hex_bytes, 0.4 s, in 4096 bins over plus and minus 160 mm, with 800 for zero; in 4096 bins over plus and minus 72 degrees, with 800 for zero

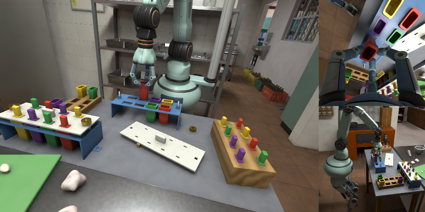R -50 223 648, -1 100 4, -21 3 -98, 30, tips 0 -30 147, 17 11 144, -16 11 144. Base. Camera 383, 4 45 89, 100 -8 0

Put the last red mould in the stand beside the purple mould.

80D80CA5D800800800E4A800800800800800800800800800800800800
